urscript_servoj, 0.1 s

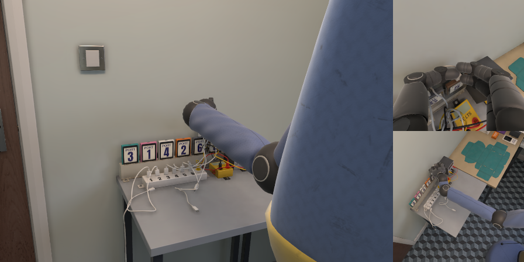R joints 32 1 20 66 46 -29 73, 958 -669 169, 45 -73 -52, -83 -56 6, 0, tips 0 -10 157, 15 4 158, -15 14 163. Torso joints 936. Base. Camera 48 349 602, 67 -67 -31, -70 -72 4
servoj([0.5498, 0.0195, 0.3545, 1.1581, 0.8087, -0.5111, 1.2690])
rq_move(255)
set_thumb([0.000, -0.010, 0.157])
set_index([0.015, 0.004, 0.158])
set_middle([-0.015, 0.014, 0.163])
set_torso([0.936])
set_base([0.000, 0.000, 0.0000])

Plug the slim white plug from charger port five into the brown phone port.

servoj([0.5486, 0.0171, 0.3545, 1.1620, 0.8155, -0.5182, 1.2596])
set_thumb([0.000, -0.001, 0.152])
set_index([0.015, 0.000, 0.156])
set_middle([-0.015, 0.000, 0.155])
set_torso([0.935])
set_base([0.000, 0.000, -0.0002])
